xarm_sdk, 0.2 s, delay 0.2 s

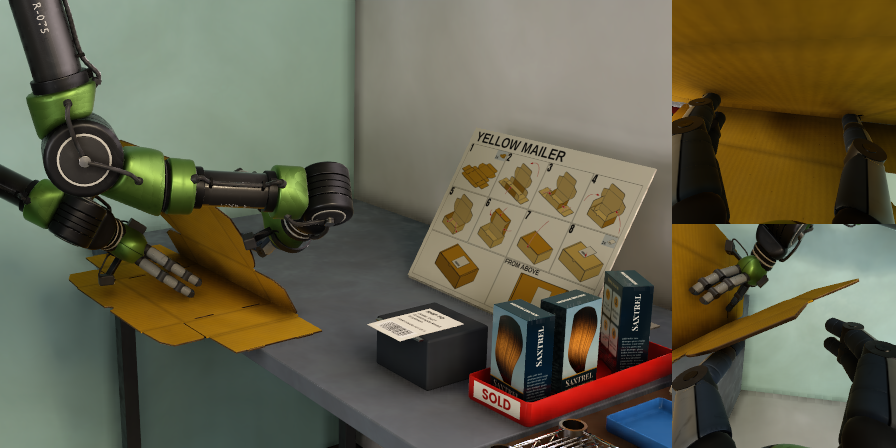R 439 -114 980, -20 98 0, -27 -6 96, 89, tips 0 -53 146, 12 53 147, -12 53 147. L 429 80 819, 78 -23 -59, 24 97 -6, 126, tips 0 76 145, 12 -75 146, -12 -74 147. Base. Camera -318 -1533 1398, 54 80 -27, 83 -56 0
right.set_servo_cartesian([439.1, -113.6, 979.8, 90.0, 16.1, -168.2])
right.set_gripper_position(600)
right.move_thumb(0.0, -53.5, 145.5)
right.move_index(11.5, 52.5, 146.9)
right.move_middle(-11.5, 52.8, 146.8)
left.set_servo_cartesian([429.0, 80.1, 818.8, -174.6, 54.0, 170.5])
left.set_gripper_position(850)
left.move_thumb(0.0, 76.0, 145.5)
left.move_index(11.5, -75.2, 146.0)
left.move_middle(-11.5, -74.1, 146.5)
base.move(0.0, 0.0, 0.0)

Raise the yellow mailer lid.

right.set_servo_cartesian([538.1, -107.7, 985.2, 91.0, 16.5, -172.8])
right.set_gripper_position(610)
right.move_thumb(0.0, -54.5, 145.6)
right.move_index(11.5, 52.8, 146.8)
right.move_middle(-11.5, 52.7, 146.4)
left.set_servo_cartesian([429.0, 80.9, 811.0, -175.4, 53.3, 169.2])
left.set_gripper_position(802)
left.move_thumb(0.0, 68.9, 147.5)
left.move_index(11.5, -66.3, 149.0)
base.move(0.0, -0.1, 0.0)
